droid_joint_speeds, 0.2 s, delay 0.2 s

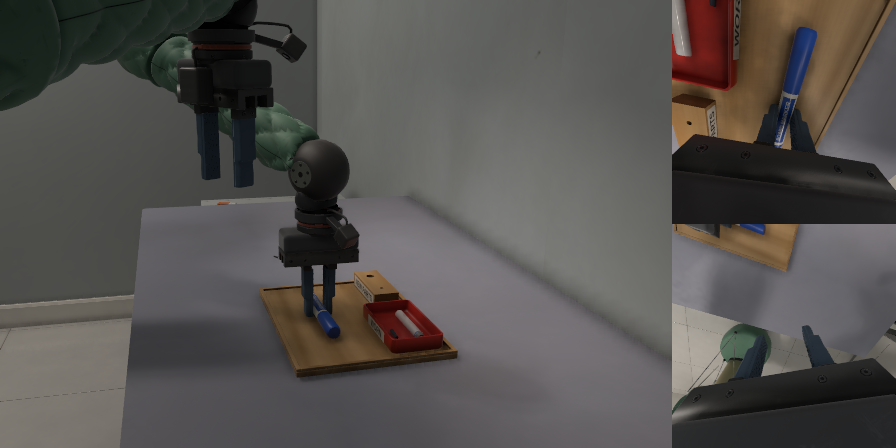R joints 109 47 -90 105 -74 100 30, 736 -215 269, 0 0 -100, 49 -87 1, 50. L joints 112 11 -127 78 120 -65 143, 888 -31 23, -1 0 -100, -100 1 1, 18. Torso joints 458. Camera 645 -961 411, 27 93 -26, 96 -28 1

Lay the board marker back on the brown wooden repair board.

[0.00, 0.00, 0.00, 0.00, 0.00, 0.00, 0.00, 0.55, -0.01, 0.00, 0.00, -0.01, 0.00, -0.01, 0.00, 0.64, 0.000]
